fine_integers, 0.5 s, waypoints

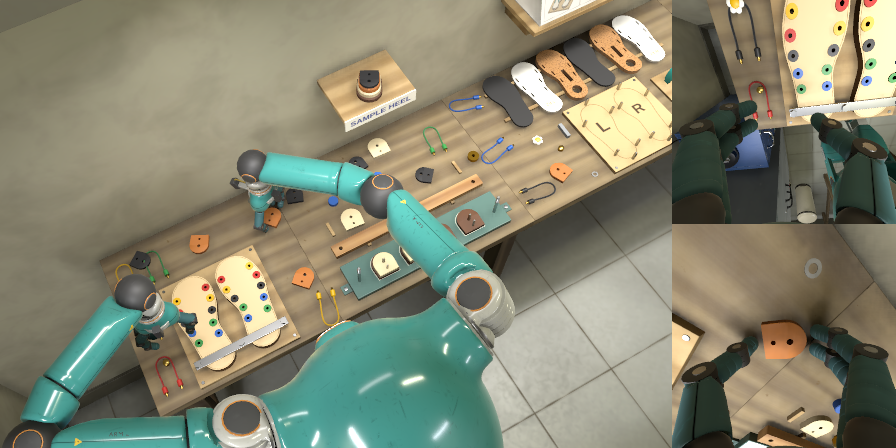R 603 -18 18, 1 -3 -100, 68 -74 3, 57, tips 0 -38 146, 12 36 146, -12 37 147. L 374 303 143, 0 0 -100, -18 -98 0, 59, tips 0 39 146, 12 -37 147, -12 -38 147. Base. Camera -220 137 1475, 44 -17 -88, -47 -88 -6
60252,-1787,1847,29013,11312,-21,5714,0,-3780,14563,1152,3635,14637,-1151,3653,14651,37377,30327,14339,31289,-2779,12,5923,0,3877,14552,1152,-3736,14659,-1151,-3774,14667,0,0,0

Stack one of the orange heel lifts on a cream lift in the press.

60259,-1781,1564,29013,11314,-13,4045,0,-3030,14569,1151,2717,14643,-1151,2726,14658,37378,30321,14338,31288,-2780,13,5872,0,3849,14549,1151,-3720,14669,-1151,-3737,14663,1,-11,0
